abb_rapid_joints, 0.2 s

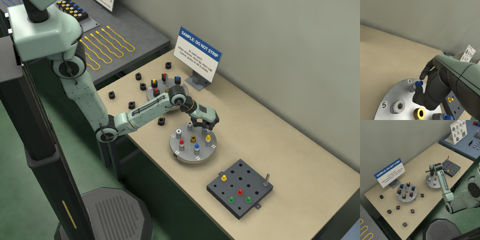R joints 9 4 113 -8 -80 12, 588 -95 977, 2 -1 -100, 92 -38 2, 10, tips 22 36 128, 24 76 130, 8 53 80, -13 50 71. Torso joints 768. Base. Camera 41 -1093 2328, 25 60 -75, 92 -39 0
MoveAbsJ [9.5,4.4,113.3,-8.1,-80.4,11.7], vmax, fine, tool0;
g_MoveTo 9.5;
Set_thumb [22.4,35.8,128.0];
Set_index [24.2,76.0,130.4];
Set_middle [8.0,52.8,80.0];
Set_ring [-13.3,49.8,71.0];
Set_torso [768.0];
Set_base [0.0,0.0,0.0];

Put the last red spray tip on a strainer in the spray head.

MoveAbsJ [12.1,5.2,115.1,-6.4,-82.7,9.0], vmax, fine, tool0;
g_MoveTo 9.4;
Set_thumb [22.6,36.4,129.0];
Set_index [24.0,77.3,130.2];
Set_middle [8.0,52.8,87.0];
Set_ring [-13.3,48.8,78.0];
